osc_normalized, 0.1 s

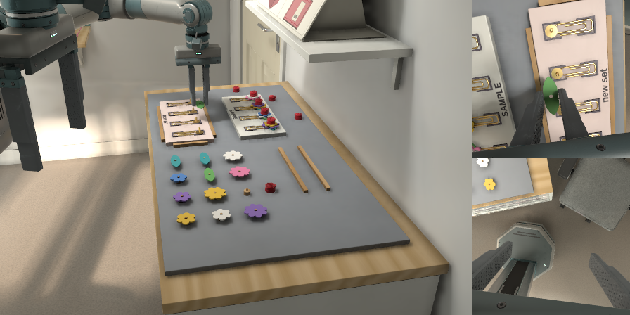R 396 -194 312, 0 0 -100, 0 -100 0, 128. L 429 569 82, 0 -1 -100, -94 -34 0, 25. Base. Camera 753 -792 616, -14 88 -46, 99 15 -1

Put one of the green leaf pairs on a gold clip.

[0.000, 0.000, 0.000, 0.000, 0.000, 0.000, -1.00, -0.065, 0.131, 0.000, 0.000, 0.000, 0.000, 0.68, 0.000, 0.000, 0.000]
